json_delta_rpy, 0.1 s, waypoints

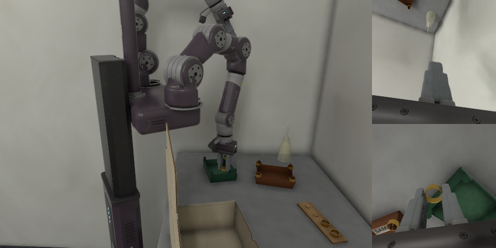R 282 -123 98, 3 0 -100, -53 85 -2, 27. L 428 64 633, 49 -16 -85, 32 95 0, 0. Base. Camera -314 -974 658, 41 85 -33, 90 -44 -1

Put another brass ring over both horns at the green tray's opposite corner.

{"right": {"position": {"x": -25.6, "y": 46.1, "z": -4.7}, "rotation": {"roll": 0.6, "pitch": 0.2, "yaw": 13.3}, "grip": 0.00}, "left": {"position": {"x": 0.0, "y": 0.2, "z": 0.0}, "rotation": {"roll": -0.4, "pitch": 0.3, "yaw": 0.1}}}
